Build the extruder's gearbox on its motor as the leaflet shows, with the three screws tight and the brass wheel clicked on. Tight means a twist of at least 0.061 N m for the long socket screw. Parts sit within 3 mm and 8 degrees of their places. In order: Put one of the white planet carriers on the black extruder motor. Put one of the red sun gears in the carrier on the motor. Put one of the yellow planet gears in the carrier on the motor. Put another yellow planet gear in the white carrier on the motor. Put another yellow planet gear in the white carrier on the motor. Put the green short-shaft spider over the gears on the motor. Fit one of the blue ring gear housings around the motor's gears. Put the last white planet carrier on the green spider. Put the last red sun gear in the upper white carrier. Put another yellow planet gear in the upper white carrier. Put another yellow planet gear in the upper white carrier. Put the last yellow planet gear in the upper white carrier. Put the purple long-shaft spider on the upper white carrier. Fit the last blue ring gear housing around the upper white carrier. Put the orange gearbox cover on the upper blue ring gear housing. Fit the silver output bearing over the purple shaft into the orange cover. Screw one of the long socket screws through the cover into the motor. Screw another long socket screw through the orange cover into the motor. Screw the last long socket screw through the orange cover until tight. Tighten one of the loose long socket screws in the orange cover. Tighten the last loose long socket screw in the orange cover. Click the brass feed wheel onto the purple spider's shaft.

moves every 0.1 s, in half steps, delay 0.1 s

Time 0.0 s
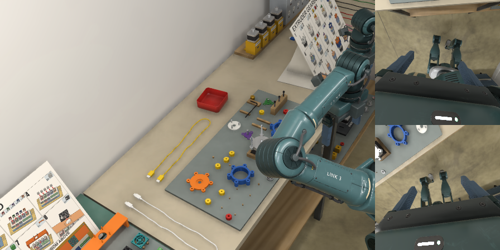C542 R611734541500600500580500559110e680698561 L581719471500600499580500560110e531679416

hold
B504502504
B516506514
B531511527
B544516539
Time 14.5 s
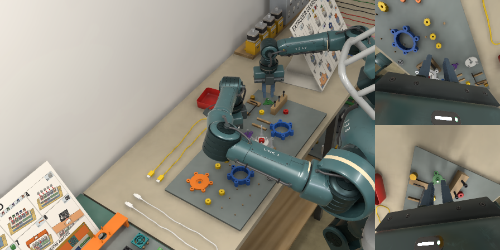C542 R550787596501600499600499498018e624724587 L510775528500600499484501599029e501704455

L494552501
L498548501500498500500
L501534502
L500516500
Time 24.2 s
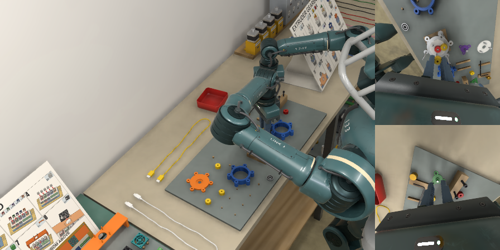C542 R550787596501600499600499498018e624724587 L538771529499600498464501593016e507697464

hold
L500500500
hold
L500500500
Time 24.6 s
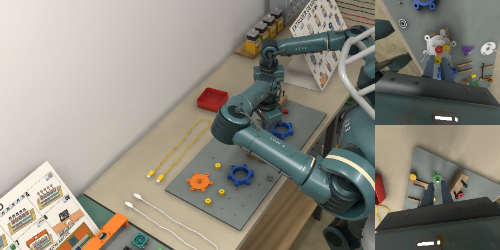C542 R550787596501600499600499498018e624724587 L539775529500600499462501593016e507698464

L500510500500496500500
L500520500500494500500
L500526500
L500524500
L500516500
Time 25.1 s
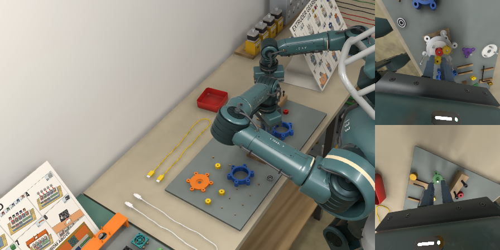C542 R550787596501600499600499498018e624724587 L539778529500600499460501591016e507700465

hold
hold
L500500500500500500510
L500500500500500500508
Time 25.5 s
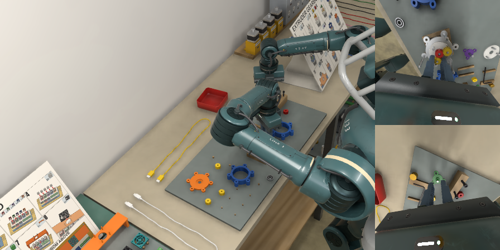C542 R550787596501600499600499498018e624724587 L539780529500600499460500592016e507701465

hold
hold
L500496500
L498476501
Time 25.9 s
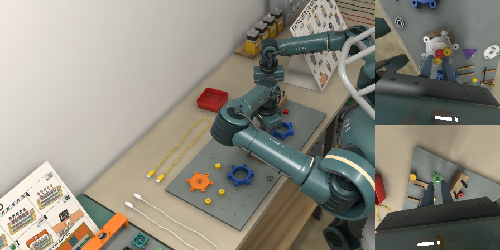C542 R550787596501600499600499498018e624724587 L539780529500600499460500592024e507701465

L493454499500498500500
L470440491500496500500
L441440479500494500500
L411462470500490500500
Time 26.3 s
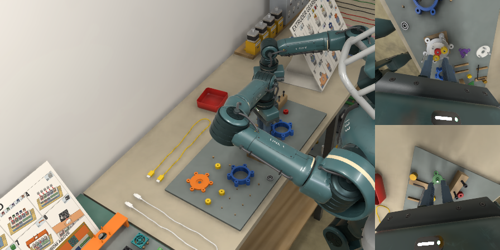C542 R550787596501600499600499498018e624724587 L535770528500600499458500591024e506697462

L393490463500488500505e473500436
L383506461500488500500
L383508461500488500500
R500500500 L395520462498488501500
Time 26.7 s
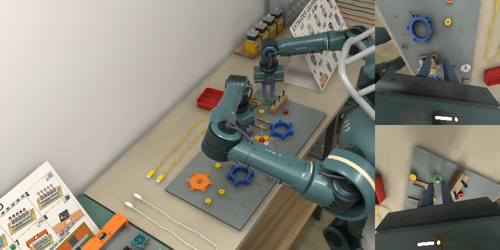C542 R550787596501600499600499498018e624724587 L512768520500600500451500587029e501697449

L411536470499490503500
L439550480501494502500
L464558487500496500500
L484558494
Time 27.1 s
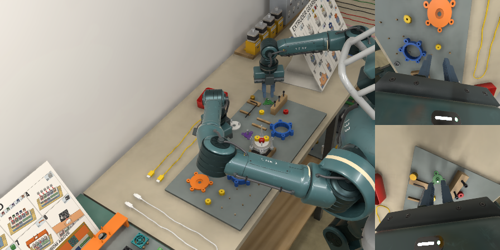C542 R550787596501600499600499498018e624724587 L496776515500600499446500584029e497703441

L496554500
L501548502e499514507
L500542500
L500526500
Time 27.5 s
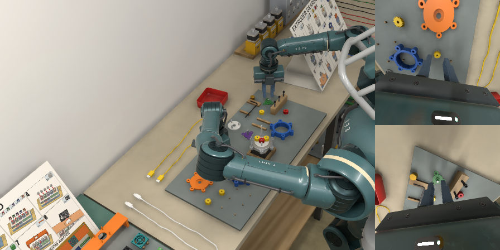C542 R550787596501600499600499498018e624724587 L495787514500600499445501584029e496708442

hold
hold
hold
L500510500500504500500
L500520500500506500500
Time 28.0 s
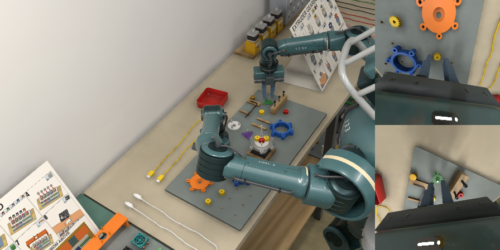C542 R550787596501600499600499498018e624724587 L495789514500600499445500584029e496709443

L500528500
L500524500500502500500
L500516500
L500506500500500500471
